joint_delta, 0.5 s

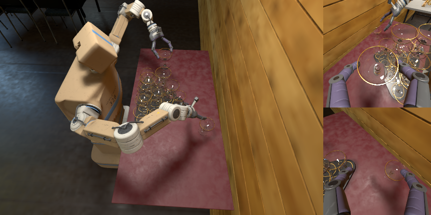R joints 124 25 -116 82 -35 15 -157, 601 -102 205, 47 51 -72, 74 -68 0, 115, tips 0 -66 146, 0 66 147. L joints 152 68 -102 122 -59 29 -155, 404 235 337, 48 -60 -64, -79 -62 -1, 85, tips 0 52 146, 0 -49 146. Torso joints 306. Base. Camera 425 -616 1009, -3 55 -84, 100 5 0

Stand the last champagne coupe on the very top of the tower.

R396419458284540539460501t500500500i500500500 L485442587580595551609485t500485500i500520499 B500500500
